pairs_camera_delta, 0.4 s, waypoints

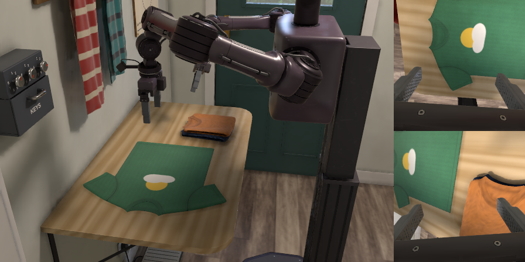R -11 -186 1727, -25 97 -5, -9 3 100, 110. L -140 -63 1273, 0 88 47, 18 -46 87, 110. Base. Camera 861, 0 -88 -47

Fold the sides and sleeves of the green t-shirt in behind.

R: position x=-50 y=+92 z=-78 rotation rx=+1.9 ry=-26.3 rz=-7.4 | L: position x=+0 y=+0 z=+0 rotation rx=+0.0 ry=+0.0 rz=+0.0 | base forward=+0 left=+0 turn_left=+0.0
